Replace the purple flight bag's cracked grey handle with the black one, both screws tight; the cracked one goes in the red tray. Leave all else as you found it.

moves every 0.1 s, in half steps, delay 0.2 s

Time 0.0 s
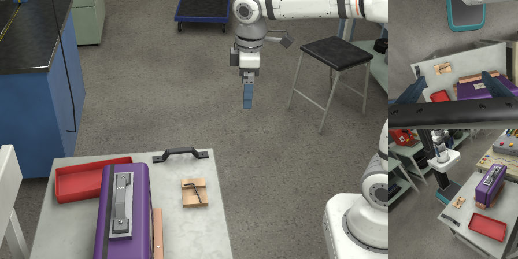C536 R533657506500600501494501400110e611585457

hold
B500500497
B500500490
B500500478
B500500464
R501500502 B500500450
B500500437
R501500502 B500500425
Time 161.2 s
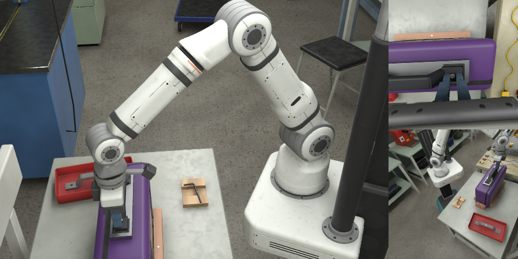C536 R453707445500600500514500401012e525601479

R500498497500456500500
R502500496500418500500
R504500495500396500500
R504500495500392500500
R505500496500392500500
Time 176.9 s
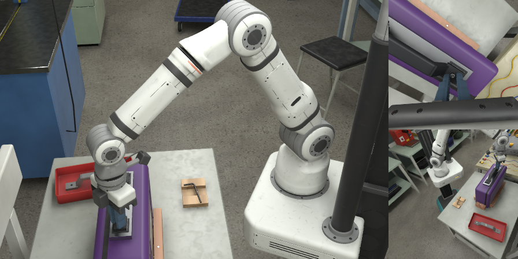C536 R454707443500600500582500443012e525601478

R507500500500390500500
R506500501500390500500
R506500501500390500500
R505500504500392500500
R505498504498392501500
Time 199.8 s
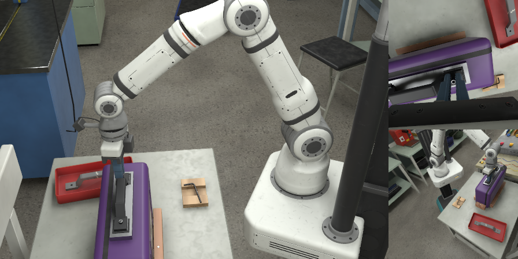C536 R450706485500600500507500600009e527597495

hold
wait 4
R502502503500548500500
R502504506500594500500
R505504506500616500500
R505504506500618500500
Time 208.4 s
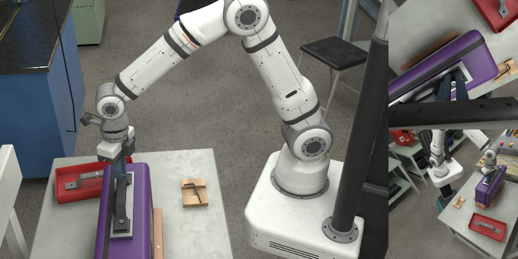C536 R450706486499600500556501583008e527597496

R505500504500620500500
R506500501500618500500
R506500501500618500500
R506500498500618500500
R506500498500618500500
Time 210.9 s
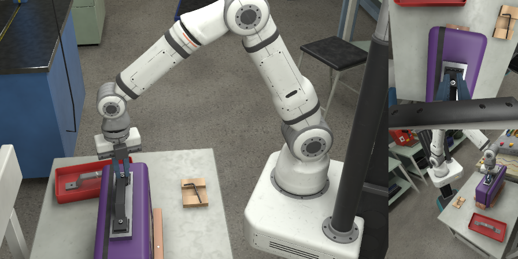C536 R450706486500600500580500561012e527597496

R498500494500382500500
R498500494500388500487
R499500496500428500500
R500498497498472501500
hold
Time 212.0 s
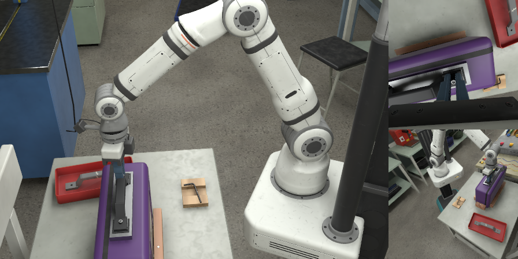C536 R450706485500600500518500598008e526597495

R505500506500616500500
R506500505502618499500
R506500505502618499500
R507500502502618499500
R508500501500618500500
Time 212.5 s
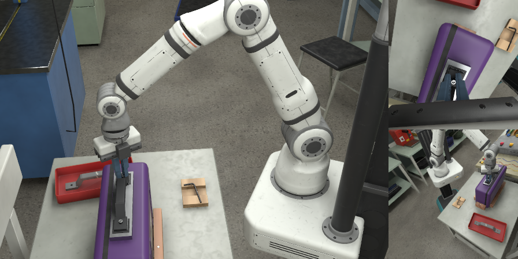C536 R451707486499600500594501534008e527597496

R508500501500618500500
R509500498499620498500
R506500495499620498500
R506500495499618498500
R505500494500618500500
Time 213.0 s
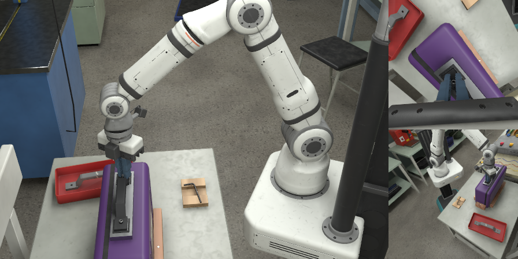C536 R452707486499600500576500435008e529596496

R502500493499610498510
R502500496499572498504
R500500497
R500500497500504500500
hold
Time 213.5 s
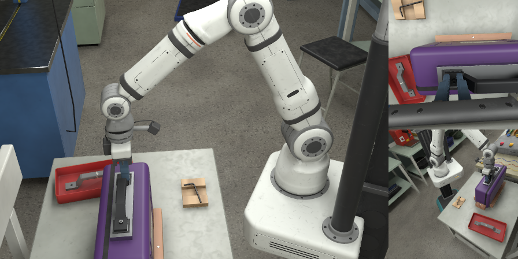C536 R453706485500600500512500401018e529596496

hold
R501498502500492500500
R500498503500454500500
R498498504500410500500
R495500506500386500500
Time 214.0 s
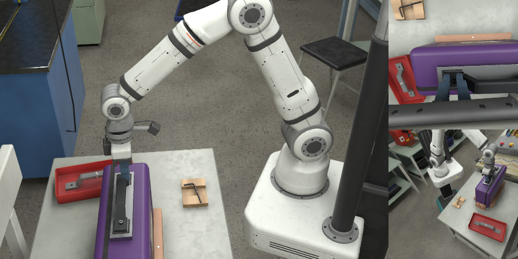C536 R453707485500600500524500403012e529596496

R495500506500382500500
R495500504500382500500
R495500504500382500500
R494500502500382500500
R493498500500382500500
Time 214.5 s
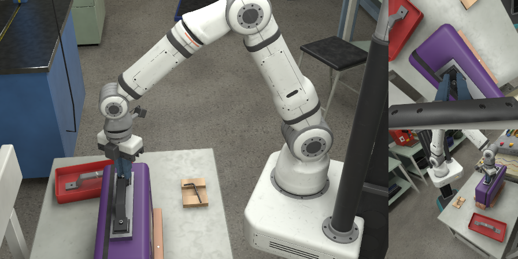C536 R452707486500600500596500471012e528596496

R494498499498382501500
R494500499498382501500
R495500496500382500500
R495500494501382502500
R497500492500382500500
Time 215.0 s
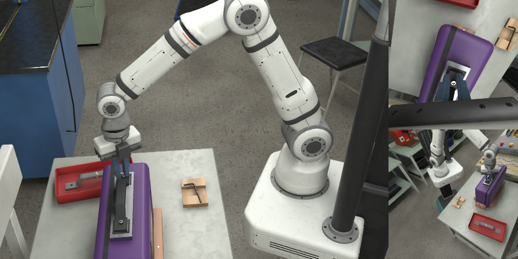C536 R450706486500600500573500568012e527597496

R498500494500388500487
R498500497500428500500
R499500498498472501500
hold
R501500502500508500500
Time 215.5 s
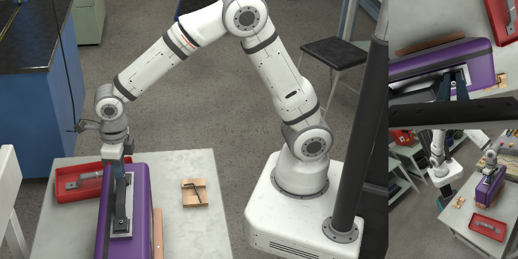C536 R450706485500600500507500600009e526597495

R502500503500546500500
R502500506500590500500
R505500506500614500500
R505500506502618499500
R505500504500618497500
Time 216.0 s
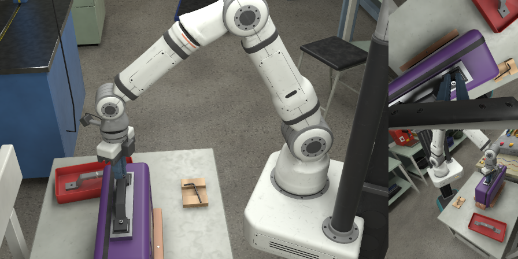C536 R450707486499600500556501583009e527597496

R507500502500618500500
R506500501500618500500
R507500500500618500500
R506500498500618500500
R506500498500618500500
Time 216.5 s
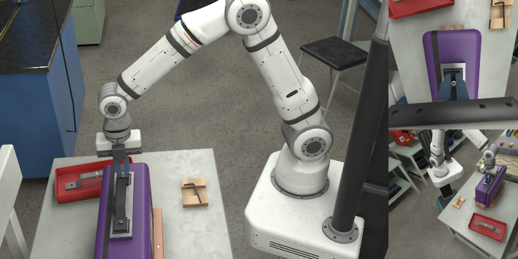C536 R452707486499600500600501492009e528596496

R505500496499618498500
R504500495500618500500
R502500493500618500500
R502500493500612500510
R500500497500572500504
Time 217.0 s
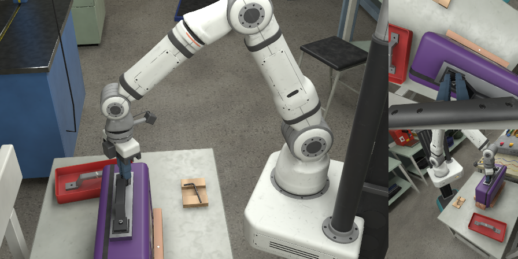C536 R453707485500600500543500410009e529596496

R500500500500528500500
hold
hold
hold
hold
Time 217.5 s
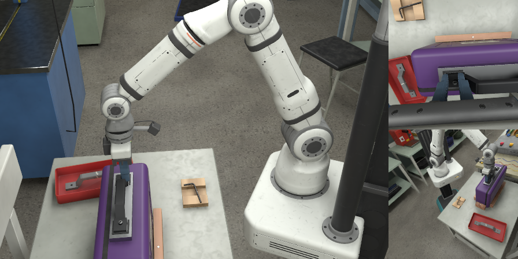C536 R453706485500600500512500401018e529596495

R500500500500500500500
hold
hold
R500500503500454500500
R498500504500406500500
R496500505500384500500
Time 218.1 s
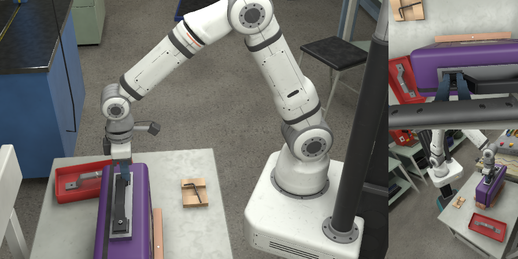C536 R453707485500600500523500403013e529596496

R495498506500382500500
R494498505500382500500
R494500502500382500500
R494500502500382500500
R496500501500382500500
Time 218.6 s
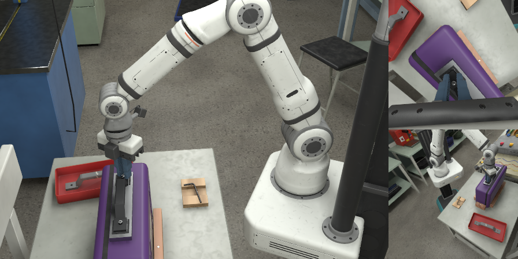C536 R452707486500600500596500471013e528596496

R494498499498382501500
R495500496498382501500
R495500496500382500500
R496500495500380500500
R498500494500380500500
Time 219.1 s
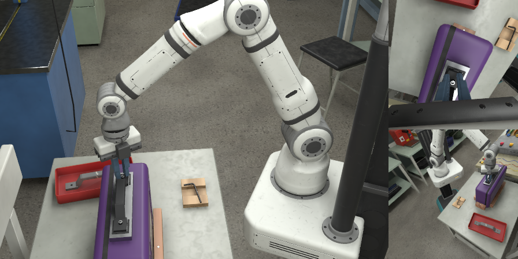C536 R450706486500600500573500568013e527597496

R498500494498390501487
R499500496500428500500
hold
hold
R501500502500508500500
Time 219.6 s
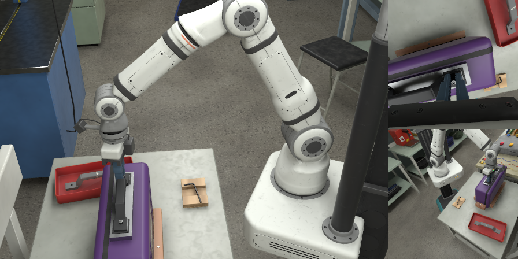C536 R450707485500600500507500600008e526597495

R502500503500546500500
R502500506500590500500
R503500508500614500500
R505500506500618500500
R506500505500618500500
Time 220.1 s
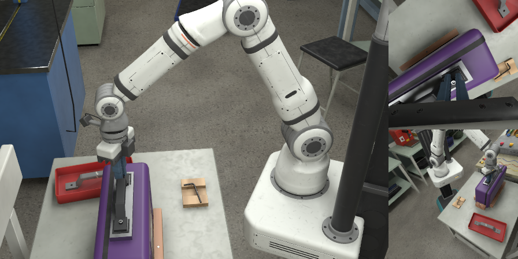C536 R450707486500600500565501576008e527597496

R505500504502618499500
R507500502502618499500
R507500500500618500500
R507500500500618500500
R506500498500618500500
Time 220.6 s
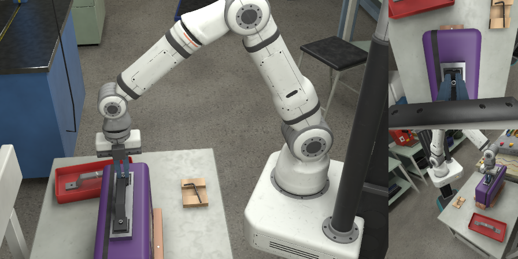C536 R452707486499600500600501492008e528596496

R505500496500618500500
R505500496500618500500
R504500495499618498500
R502500493499612498510
R500500497500572500504
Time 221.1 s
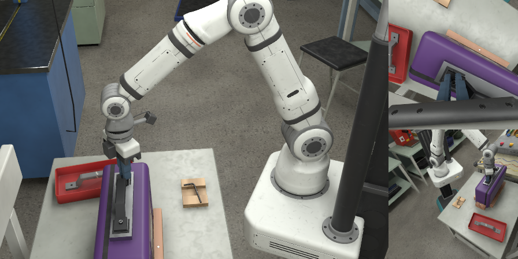C536 R453707485499600500543500410008e529596496

R500500500500528500500
hold
R500500500
R500500500500500500500
R500498500500494500500
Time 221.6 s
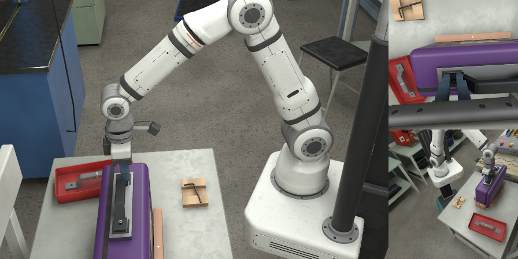C536 R453707485500600500512500401012e529596496

R500498503500456500500
R499500506500416500500
R496500505500394500500
R496500505500390500500
R495498504500390500500
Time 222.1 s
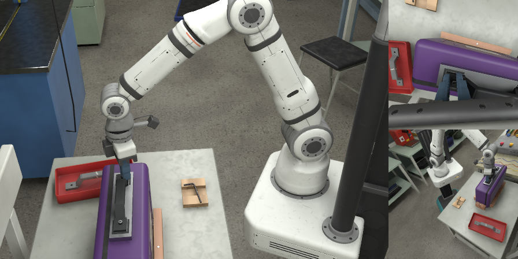C536 R453707486500600500565500424012e529596496

R495500504501390502500
R494500502501390502500
R496500501500390500500
R494498499500390500500
R493500498500390500500
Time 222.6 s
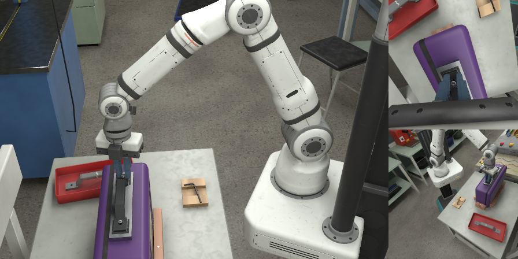C536 R451707486500600500600500502012e528596496

R495500496500390500500
R495500496500390500500
R496500495498390501500
R498500494500396500487
R499498496500432500500
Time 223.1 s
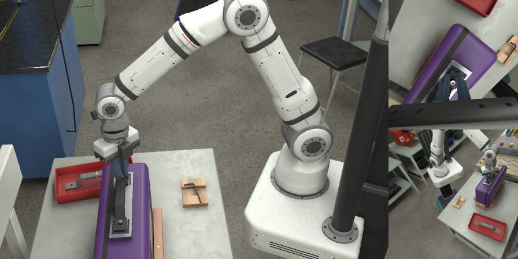C536 R450707485500600500554500584012e527597496

hold
hold
hold
hold
R502500503500544500500
R502500506500590500500
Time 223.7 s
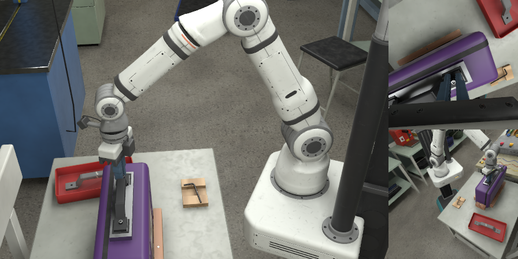C536 R450707485500600500527500596009e527597495

R505500506500612500500
R505500506500612500500
R506500505500612500500
R507500502500614500500
R507500502500614500500
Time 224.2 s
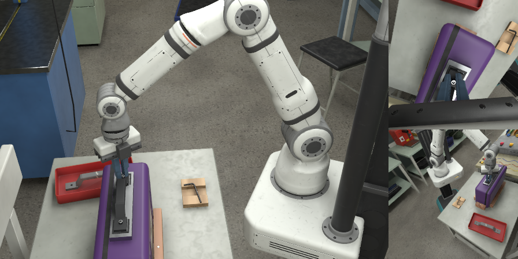C536 R451707486499600500596501529009e527597496

R507500500500614500500
R507500500499612498500
R506500498499612498500
R505500496500614500500
R505500496502606499510
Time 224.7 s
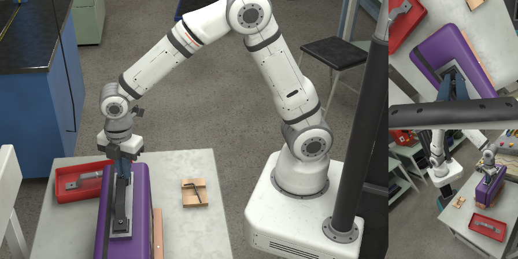C536 R452707486499600499582500443009e529596496

R503500498502568499504
R500498500500520500500
R500500503500462500500
R498500504500418500500
R495500504500394500500
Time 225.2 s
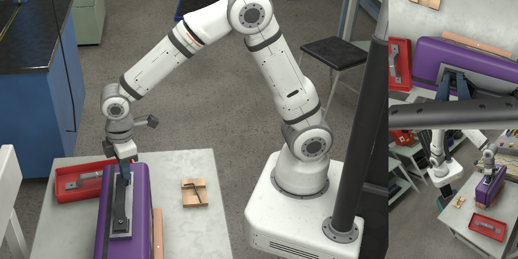C536 R453707486499600500553500415013e529596496

R494498502500390500500
R494500502500390500500
R494500502500390500500
R493500500500390500500
R494498499500390500500
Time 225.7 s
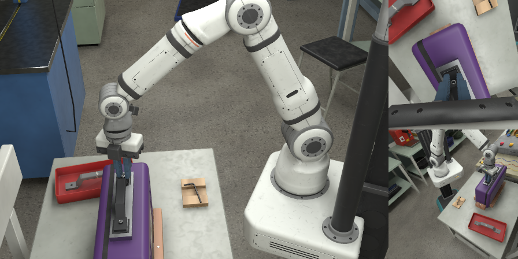C536 R451707486500600500600500505013e528596496

R495500496500390500500
R495500496500390500500
R496500495500390500500
R496500495500398500487
R499500496500434500500
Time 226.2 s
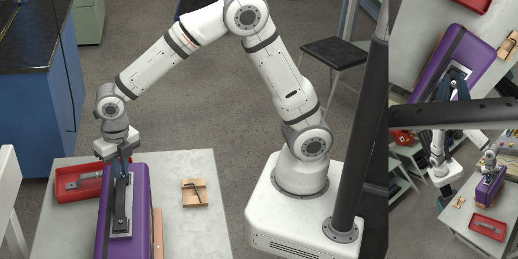C536 R450707486500600500560500580013e527597496

hold
R500500500498496501500
R501500502498506501500
R502500503500542500500
R504500505500580500500
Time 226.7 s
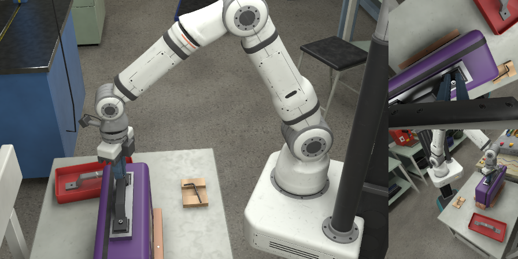C536 R450707485499600500535501594009e527597495

R505500504500602500500
R505500504500606497500
R507500502499606498500
R507500502500606500500
R506500501500606500500
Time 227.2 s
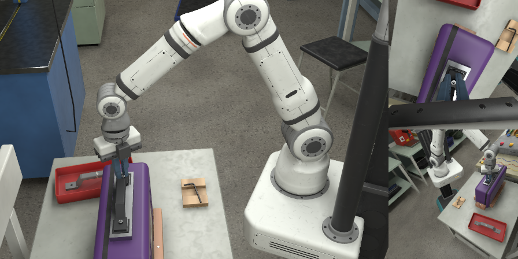C536 R451707486500600500593500537009e527597496

R507500500502606499500
R506500498499608498500
R506500498499608498500
R505500496500606500500
R505500496502598499510
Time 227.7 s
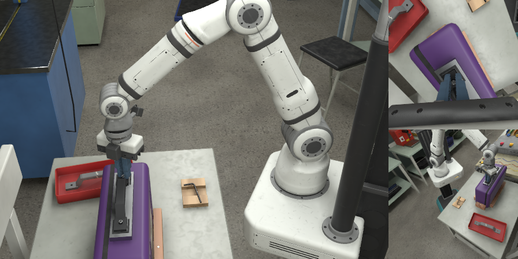C536 R452707486499600500584500446009e528596496

R503500498500564500504
R500500500500520500500
R498498501500464500500
R497500502500420500500
R495500504500400500500
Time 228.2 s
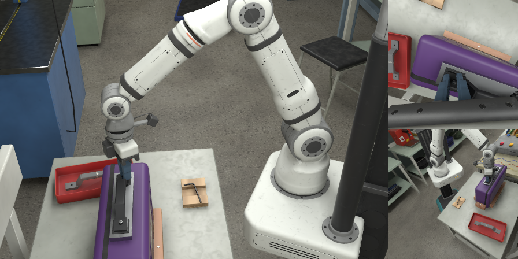C536 R453707486500600500565500424013e529596496

R495500504500396500500
R494498502500396500500
R494498502500396500500
R494500499500396500500
R494500499500396500500
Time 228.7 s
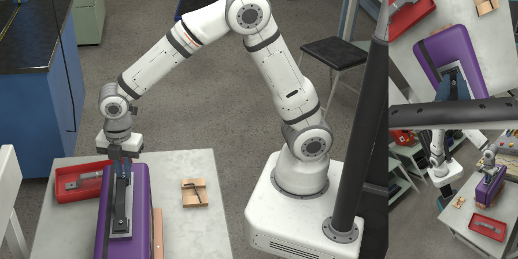C536 R451707486500600500600500506013e528596496

R495500496500396500500
R496500498500396500500
R496500495500396500500
R496500495498404501487
R498500497498438501500
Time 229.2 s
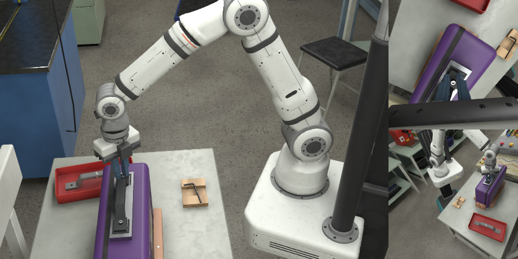C536 R450707486500600500563500578013e527597496

R500500500500474500500
hold
hold
hold
R502500503500550500500
R504500505500598500500
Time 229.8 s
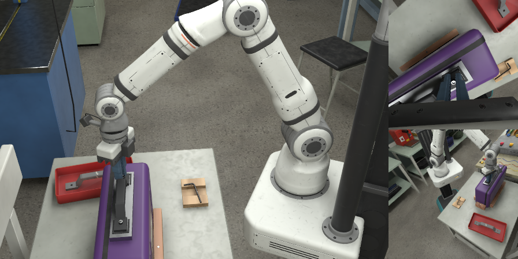C536 R450707485500600500538500592009e526597495

R506500505500620500500
R506500505500620500500
R507500502502622499500
R507500500502622499500
R507500500500622500500
